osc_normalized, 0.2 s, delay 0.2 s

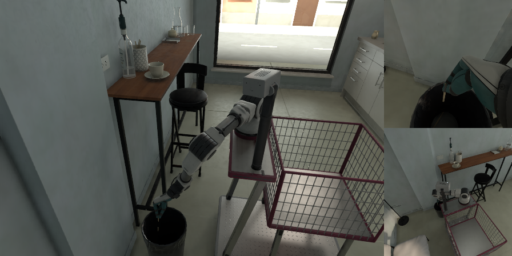R 732 258 477, 5 45 -89, 100 0 5, 0, tips 15 39 125, 17 50 125, 6 45 63, -10 43 56. Camera 406 1124 1633, 13 -84 -53, -99 -16 1

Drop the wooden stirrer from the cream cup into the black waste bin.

[-0.007, -0.004, -0.139, 0.000, 0.000, 0.000, 1.00, 0.000, 0.000, 0.000, 0.000, 0.000, 0.000, 0.000, 0.000, 0.000, 0.000, 0.000, 0.000]
